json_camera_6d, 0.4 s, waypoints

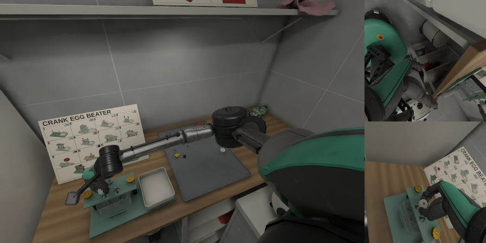R -284 239 517, 0 81 59, -91 -25 34, 18, tips 15 29 124, 25 61 126, 7 63 125, -10 43 56, -22 42 51. L -346 531 403, 55 -63 55, -6 -68 -73, 96, tips 15 12 123, 21 -106 124, 4 -106 125, -13 -107 122, -28 -104 102. Base. Head -34 36. Camera 1502, 0 -81 -59
{"right": {"position": [-0.284, 0.239, 0.517], "rotation": [-0.421, 0.537, -0.731, -0.907, -0.249, 0.339], "gripper": 0.018, "thumb": [0.015, 0.029, 0.124], "index": [0.025, 0.061, 0.126], "middle": [0.007, 0.063, 0.125], "ring": [-0.010, 0.043, 0.056], "little": [-0.022, 0.042, 0.051]}, "left": {"position": [-0.346, 0.531, 0.403], "rotation": [-0.833, -0.368, 0.412, -0.057, -0.684, -0.727], "gripper": 0.096, "thumb": [0.015, 0.012, 0.123], "index": [0.021, -0.106, 0.124], "middle": [0.004, -0.106, 0.125], "ring": [-0.013, -0.107, 0.122], "little": [-0.028, -0.104, 0.102]}, "base": [0.000, 0.000, 0.000], "head": [-0.592, 0.630]}

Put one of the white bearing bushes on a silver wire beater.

{"right": {"position": [-0.284, 0.258, 0.529], "rotation": [-0.421, 0.541, -0.728, -0.907, -0.245, 0.343], "gripper": 0.005, "thumb": [0.018, 0.044, 0.120], "index": [0.023, 0.053, 0.123], "middle": [0.006, 0.057, 0.123], "ring": [-0.010, 0.043, 0.056], "little": [-0.021, 0.041, 0.052]}, "left": {"position": [-0.346, 0.531, 0.403], "rotation": [-0.833, -0.369, 0.412, -0.057, -0.684, -0.727], "gripper": 0.096, "thumb": [0.015, 0.012, 0.123], "index": [0.021, -0.106, 0.124], "middle": [0.004, -0.106, 0.125], "ring": [-0.013, -0.107, 0.122], "little": [-0.028, -0.104, 0.102]}, "base": [0.000, 0.000, 0.000], "head": [-0.592, 0.629]}
